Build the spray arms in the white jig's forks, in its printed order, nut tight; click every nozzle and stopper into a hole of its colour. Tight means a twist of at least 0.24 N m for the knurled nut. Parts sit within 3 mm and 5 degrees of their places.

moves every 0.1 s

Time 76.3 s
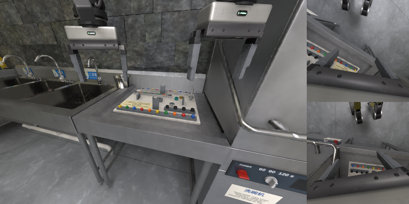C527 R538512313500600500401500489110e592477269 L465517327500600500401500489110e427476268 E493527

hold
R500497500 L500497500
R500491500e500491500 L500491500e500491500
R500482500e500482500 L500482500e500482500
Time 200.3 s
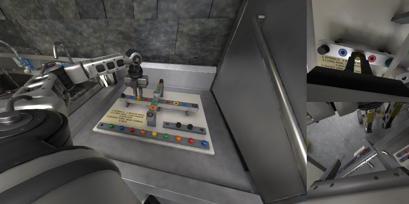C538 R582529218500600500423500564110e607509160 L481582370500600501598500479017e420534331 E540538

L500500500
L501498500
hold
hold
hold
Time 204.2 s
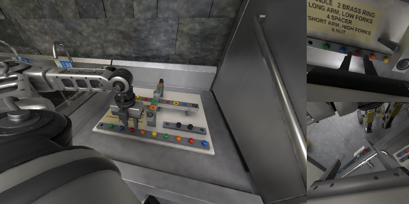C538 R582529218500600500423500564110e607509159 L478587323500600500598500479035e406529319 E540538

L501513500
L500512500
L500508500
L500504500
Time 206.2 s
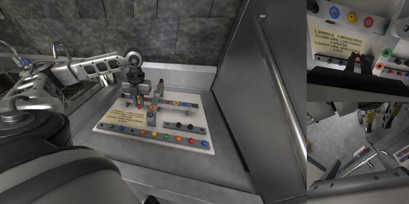C538 R582529218500600500423500564110e607509159 L486576347500600499598500479017e416533328 E540538

L515493550e527502518
L514494546
L512499540
L508506525
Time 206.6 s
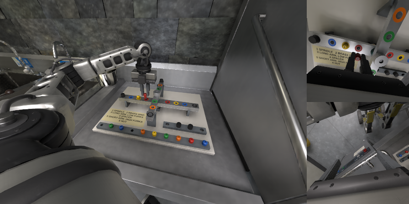C538 R582529218500600500423500564110e607509159 L492574366500600499598500479017e427534335 E540538

L503511510
L500509503
hold
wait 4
L500500499
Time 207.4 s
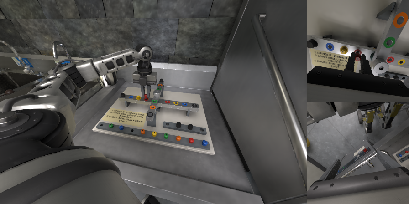C538 R582529218500600500423500564110e607509159 L492577367500600500598500479017e428535335 E540538

hold
hold
hold
L500502501
L500505502
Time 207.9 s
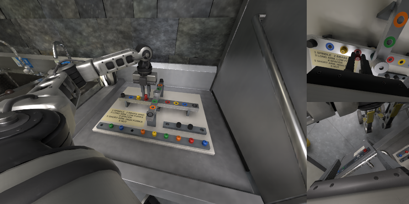C538 R582529218500600500423500564110e607509159 L492577367500600500598500479017e428535335 E540538

L500509501
L500511500
L500513500
L500517500
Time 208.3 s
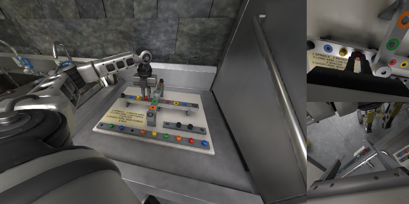C538 R582529218500600500423500564110e607509160 L492580368500600500598500479017e428536335 E540538

L500518500
L500520500
hold
hold
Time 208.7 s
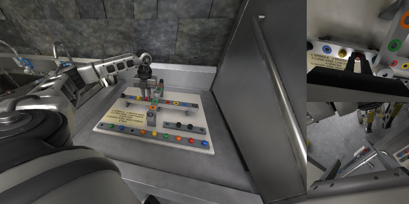C538 R582529218500600500423500564110e607509160 L492581368501600501598500479017e428536336 E540538

L500510499
L500503499
L500501499
L500499500
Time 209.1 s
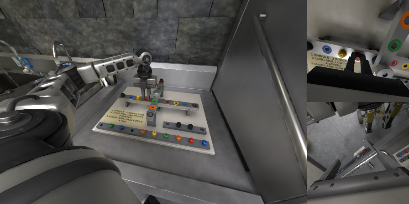C538 R582529218500600500423500564110e607509159 L492581367500600500598500479017e428536335 E540538

hold
hold
L500498499500500500515
hold
L500499500
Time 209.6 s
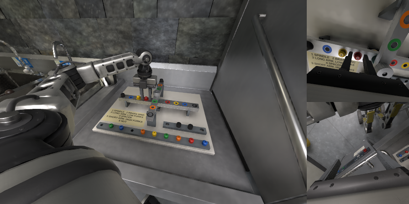C538 R582529218500600500423500564110e607509159 L492581367500600500598500479032e428536335 E540538

hold
L500497500
L500491500
L497484495500500500503
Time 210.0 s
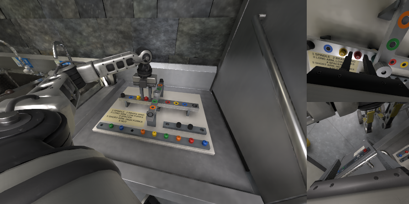C538 R582529218500600500423500564110e607509159 L492579367500600500598500479032e428536335 E540538

L491480485
L483485473
L476498463
L472509458
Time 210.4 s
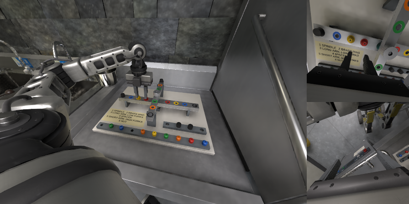C538 R582529218500600500423500564110e607509159 L485574357500600501598500479035e419533330 E540538

L472511456
L472511455
L472511455
L473512458
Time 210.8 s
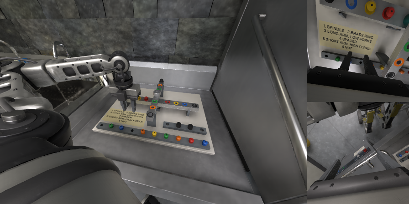C538 R582529218500600500423500564110e607509159 L472578337500600501598500479035e403527316 E540538

L477513463e476488466
L483514473
L492515487
L497512497
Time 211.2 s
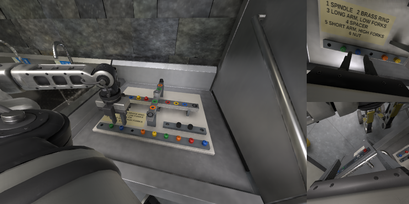C538 R582529218500600500423500564110e607509159 L465585325501600501598500479035e396523305 E540538

hold
hold
hold
L501503501
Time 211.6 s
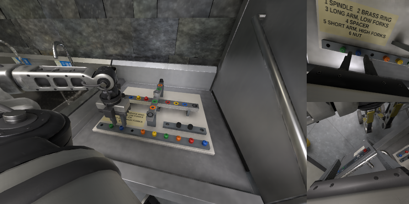C538 R582529218500600500423500564110e607509159 L465586325500600500598500479035e396523305 E540538

L501506501
L501511500
L501514500
L500512500
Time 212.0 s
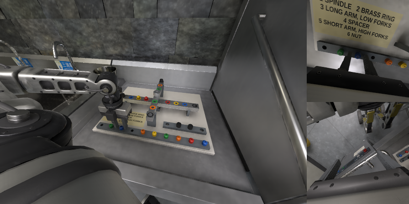C538 R582529218500600500423500564110e607509159 L465591326500600500598500479035e397523306 E540538

L500508500
hold
hold
L500500500500500500465
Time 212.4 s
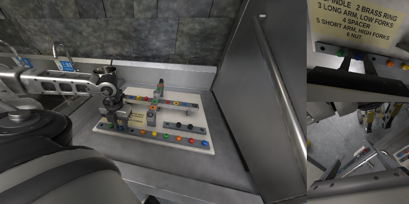C538 R582529218500600500423500564110e607509159 L465592326500600500598500479032e397523307 E540538

hold
hold
hold
L500499500
L500494500
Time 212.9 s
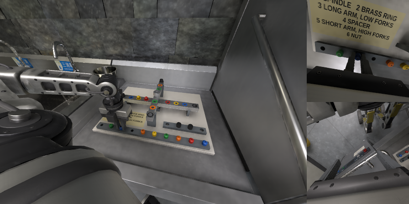C538 R582529218500600500423500564110e607509159 L465592326500600500598500479017e397523307 E540538

L500486501
L500476504
L501469510
L503473526
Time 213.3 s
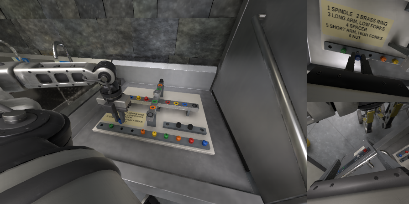C538 R582529218500600500423500564110e607509159 L466581329500600500598500479017e397523306 E540538

L504482543
L505489551
L505491552
L505492552
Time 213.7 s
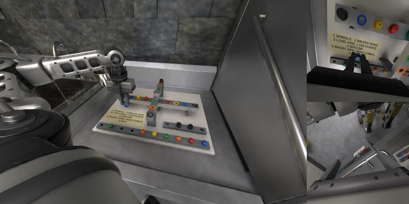C538 R582529218500600500423500564110e607509159 L468575351500600499598499479017e403527316 E540538

L505492552
L505495549
L504499542
L502506526
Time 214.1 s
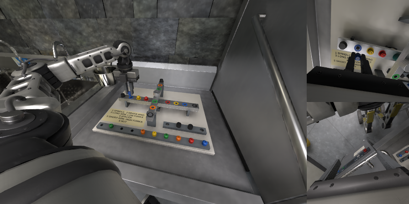C538 R582529218500600500423500564110e607509159 L470574370501600499598499479017e413532326 E540538

L501511510
L500508502
hold
hold
L500503501
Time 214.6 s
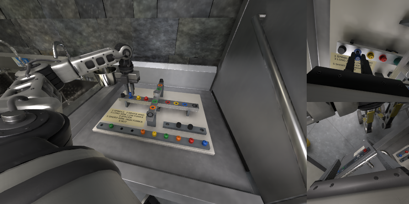C538 R582529218500600500423500564110e607509159 L470577372500600500598500479017e414532327 E540538

L500506502
L500509502
L500511501
L500513500
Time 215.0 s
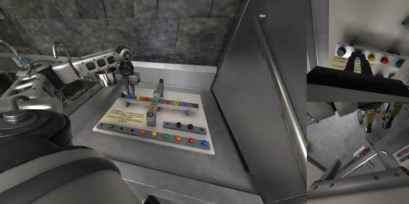C538 R582529218500600500423500564110e607509159 L470579372500600500598500479017e414533327 E540538

L500517500
L500518500
L500520500
L500517500
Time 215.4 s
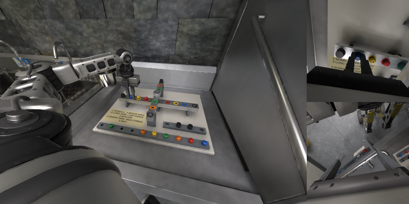C538 R582529218500600500423500564110e607509160 L470582373501600501598500479017e414533327 E540538

L500516500
L500510500
L500504500
L500501500
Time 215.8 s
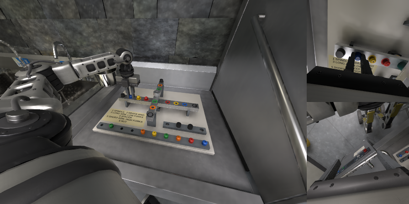C538 R582529218500600500423500564110e607509159 L470581372500600501598500479017e414533327 E540538

L500499500
hold
hold
L500499500499500500515
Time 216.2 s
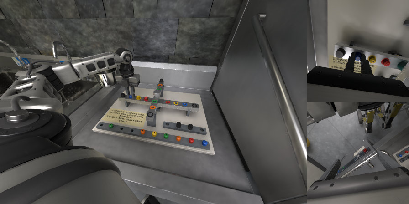C538 R582529218500600500423500564110e607509159 L470581372500600500598500479019e414533326 E540538

hold
hold
hold
L500497500
L500491500
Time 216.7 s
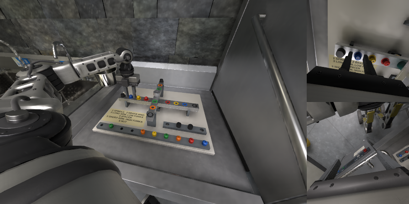C538 R582529218500600500423500564110e607509159 L470581372500600499598500479032e414533327 E540538

L498485495500500500503
L495480485
L490485473
L485498462
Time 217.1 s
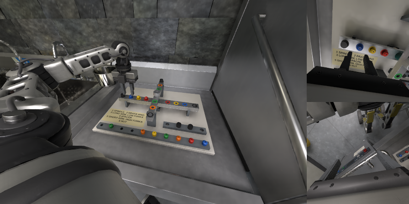C538 R582529218500600500423500564110e607509159 L467574366500600500598500479035e410530323 E540538

L482508455
L481510452500500500500e471487465
L481510452
L482511453
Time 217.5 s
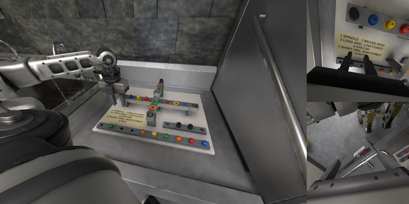C538 R582529218500600500423500564110e607509159 L459577345500600501598500479035e398524308 E540538

L483512456
L485513461
L489515473
L495515487
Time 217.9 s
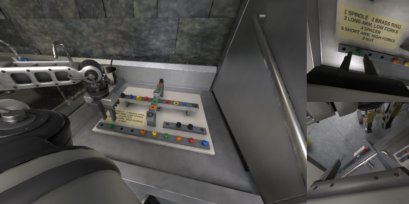C538 R582529218500600500423500564110e607509159 L453583329500600500598500479035e391519293 E540538

L499511497
hold
hold
L500500500
hold
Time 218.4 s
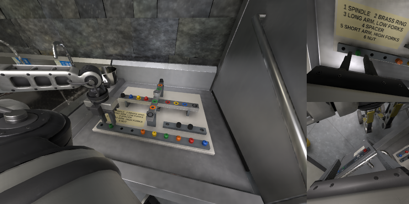C538 R582529218500600500423500564110e607509159 L453586328500600500598500479035e391518293 E540538

L500502500
L501504500
L501508500
L500513500
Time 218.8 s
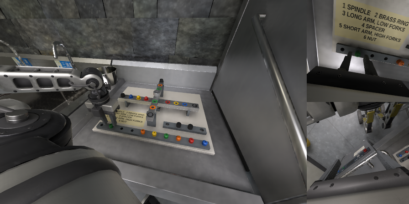C538 R582529218500600500423500564110e607509159 L453588328500600500598500479035e391518293 E540538

L500513500e502504504
L501510500
L501506500
L500502500
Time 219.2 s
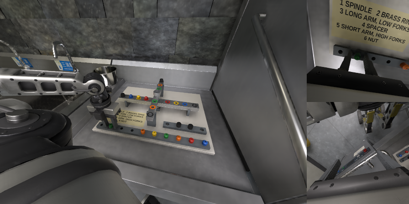C538 R582529218500600500423500564110e607509159 L453592328500600500598500479035e392519295 E540538

hold
L499500500500501500465
hold
L500500500
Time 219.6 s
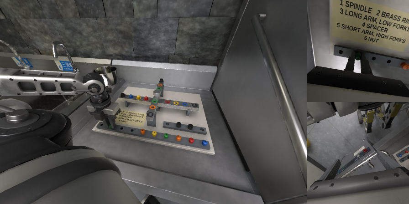C538 R582529218500600500423500564110e607508159 L453592328500600500598500478017e392519294 E540538

hold
L500499500
L500494500
L500487500
L503476502
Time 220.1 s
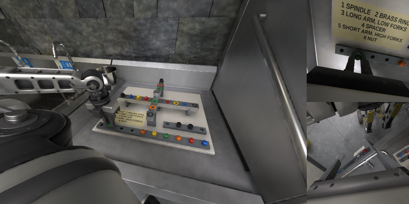C538 R582529218500600500423500564110e607508159 L453588328500600500598500478017e391519294 E540538

L507469506
L518472516
L530478527
L536483532
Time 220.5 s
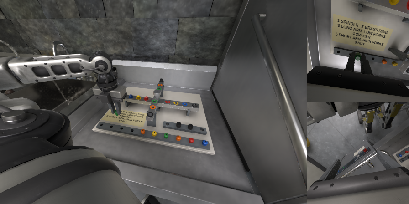C538 R582529218500600500423500564110e607508159 L463576337500600500598500478017e396522304 E540538

L538486533
L538487534
L538487534
L538487534e542511537
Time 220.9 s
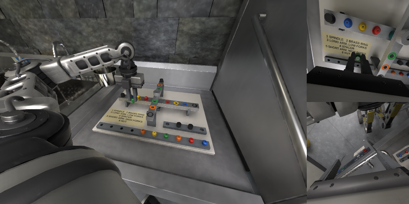C538 R582529218500600500423500564110e607509159 L479570352500600499598500478017e412531324 E540538

L537487534e542505531
L537487533e544503527
L538487533
L538487534
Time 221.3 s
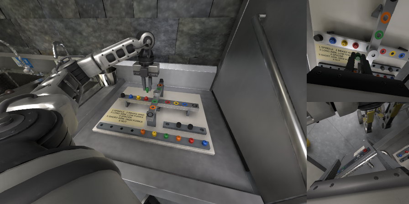C538 R582529218500600500423500564110e607509159 L496564366500600499598500478017e432533337 E540538

L537489533e544487516
Re500500500 L533496530e537483510
L526504525e531491507
L515511515e518500503
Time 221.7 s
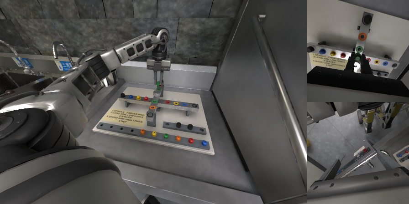C538 R582529218500600500423500564110e607509159 L509564378500600499598500478017e449529342 E540538

L505513506
L500508501
hold
hold
hold
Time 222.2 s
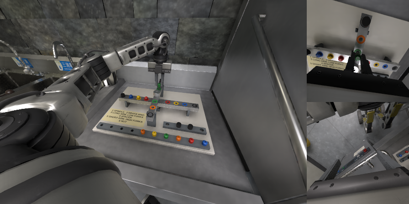C538 R582529218500600500423500564110e607509159 L510567379500600500598500478017e450529342 E540538

L500504500
L500507500
L500509500
L500510500500499500500
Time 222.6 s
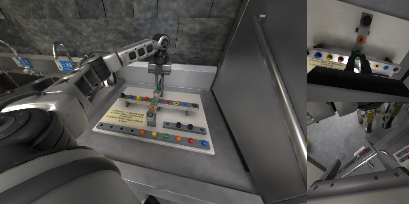C538 R582529218500600500423500564110e607509159 L510569379500600500598500478017e450530342 E540538

L500513500
L500516500
L500518500
L500519500
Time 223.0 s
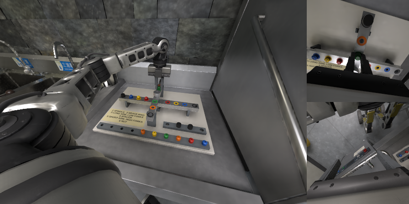C538 R582529218500600500423500564110e607509160 L510572379501600501598500479017e449531342 E540538

L500517500
L500516500
L500510500
L500503500
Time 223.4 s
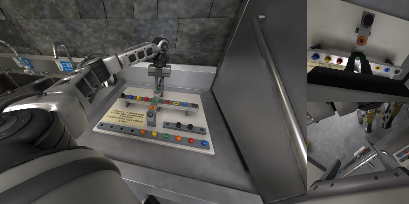C538 R582529218500600500423500564110e607509160 L510572379501600501598500479017e449531342 E540538

L500501500
L500499500
hold
hold
L500499500500500500515
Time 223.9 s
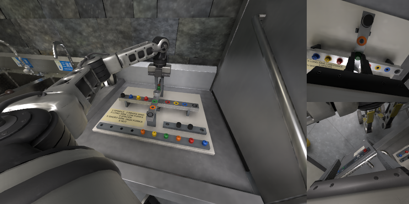C538 R582529218500600500423500564110e607509159 L510571379500600500598500479017e449531342 E540538

hold
hold
hold
L500497500
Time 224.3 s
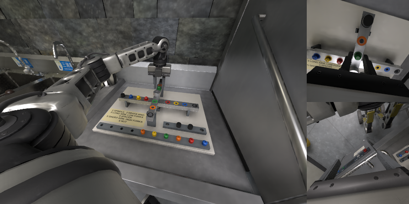C538 R582529218500600500423500564110e607509159 L510571379500600500598500479032e449531342 E540538

L500490500
L501484493500500500503
L502479482
L503483469
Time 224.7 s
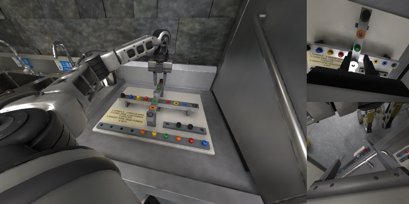C538 R582529218500600500423500564110e607509159 L510563373500600500598500479035e449529342 E540538

L503496457
L503506450
L504509447
L505509447
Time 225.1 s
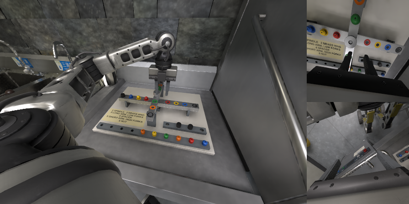C538 R582529218500600500423500564110e607509159 L512565351500600501598500479035e444530341 E540538

L505509447
L504509447
L504509446
L505511447e512500502
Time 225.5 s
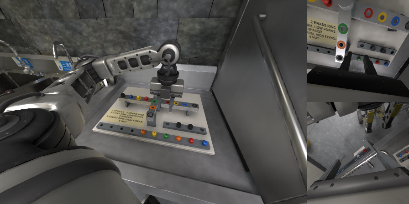C538 R582529218500600500423500564110e607509159 L514569328500600501598500479035e444532341 E540538

L505514450
L504522461
L501534479
L500535493
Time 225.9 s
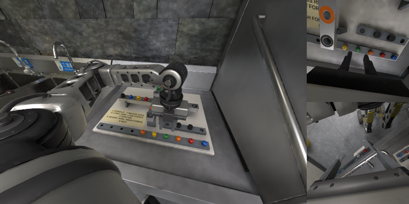C538 R582529218500600500423500564110e607509159 L515581314500600500598500479035e449536342 E540538

L500525499499500500500
L500513500
L500505500
hold
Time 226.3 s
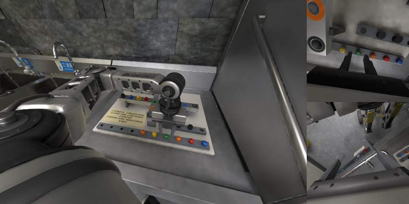C538 R582529218500600500423500564110e607509159 L515586314500600500598500479035e448539341 E540538

hold
L501503501
L501506501
L501511501
L501514500
